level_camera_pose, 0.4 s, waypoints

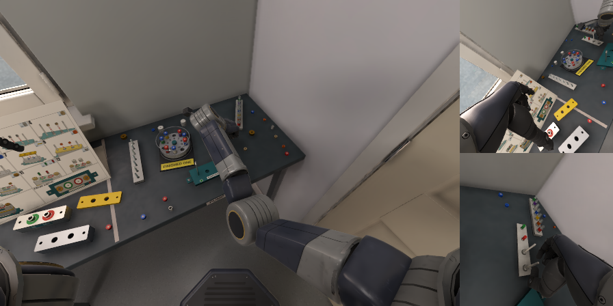R -21 582 520, 0 100 0, 54 0 84, 8, tips 18 30 106, 18 64 107, 6 43 74, -10 40 66, -22 39 60. L -467 324 209, 0 100 0, 0 0 -100, 72, tips 15 12 123, 15 -106 124, 6 -44 75, -10 -40 66, -21 -39 60. Base. Head 0 52. Camera 635, 0 79 61, 100 0 0
R495646380500600500554500584008t500500500i500500500m500500500r500500500l500500500 L383581302500600500500500400072t500500500i500500500m500500500r500500500l500500500 B500500500 E500500

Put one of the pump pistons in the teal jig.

R495648380500600500554500584009t500499500m500500499 L383581302500600500500500400071m500501500
